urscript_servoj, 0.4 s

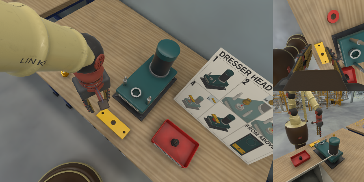R joints -26 9 32 101 -1 38 -58, 490 218 979, 1 0 -100, 100 -10 1, 52. Torso joints 262. Camera 424 10 1514, 36 27 -89, 79 -60 13
servoj([-0.4456, 0.1540, 0.5580, 1.7570, -0.0127, 0.6606, -1.0170])
rq_move(154)
set_torso([0.262])

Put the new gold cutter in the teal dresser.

servoj([-0.6343, 0.2266, 0.5427, 1.6774, 0.0016, 0.6823, -0.8407])
